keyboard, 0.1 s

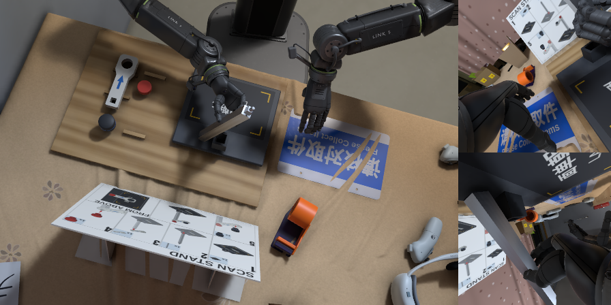R 82 1004 397, -18 -39 -90, 89 34 -32, 16, tips 13 24 105, 19 52 105, 4 53 105, -10 42 100, -24 47 92. L 287 1046 448, 0 100 0, 8 0 100, 81, tips 13 10 103, 18 -89 104, 3 -90 105, -11 -90 102, -24 -88 86. Base. Camera 1164, 9 95 30, 100 -9 0

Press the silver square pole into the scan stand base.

R> x15
